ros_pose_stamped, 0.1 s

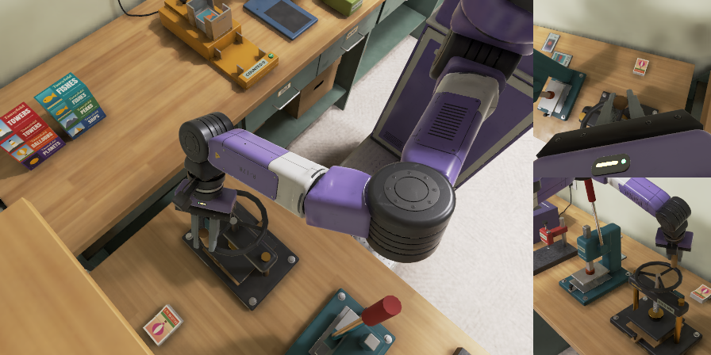R 862 -178 305, 42 25 -87, 51 -86 0, 22. Camera 924 56 1055, -32 -30 -90, -69 72 1
pose: {position: {x: 0.8625, y: -0.1780, z: 0.3050}, orientation: {x: -0.933, y: -0.258, z: -0.242, w: 0.066}}
gripper: {position: 0.0219}

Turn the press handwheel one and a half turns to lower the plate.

pose: {position: {x: 0.8477, y: -0.2177, z: 0.3055}, orientation: {x: -0.940, y: -0.227, z: -0.249, w: 0.061}}
gripper: {position: 0.0168}
